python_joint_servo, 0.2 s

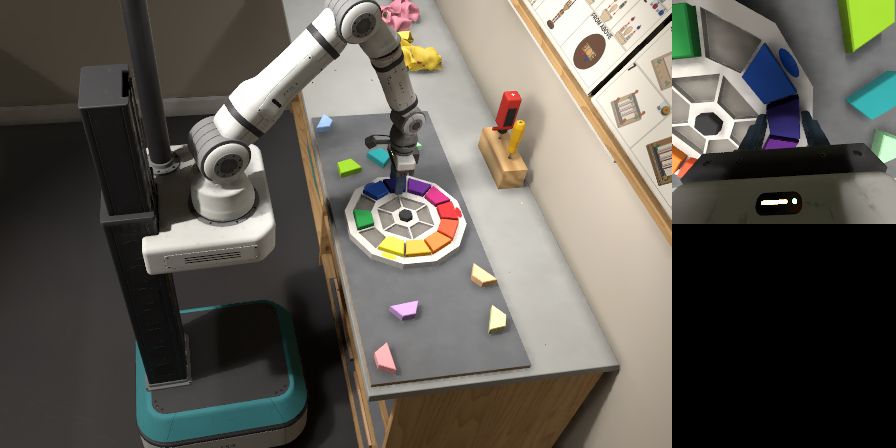R joints -15 44 112 -1 24 -161, 532 122 49, 0 -1 -100, 4 100 -1, 50. Torso joints 524. Base. Camera 26 -1119 1311, 18 65 -74, 98 -20 6
arm.servo_j([-0.258, 0.767, 1.959, -0.026, 0.422, -2.819])
arm.gripper.move(0.050)
torso.move(0.524)
base.move(0.000, 0.000, 0.000)

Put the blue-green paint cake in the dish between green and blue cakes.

arm.servo_j([-0.269, 0.731, 1.958, -0.023, 0.460, -2.771])
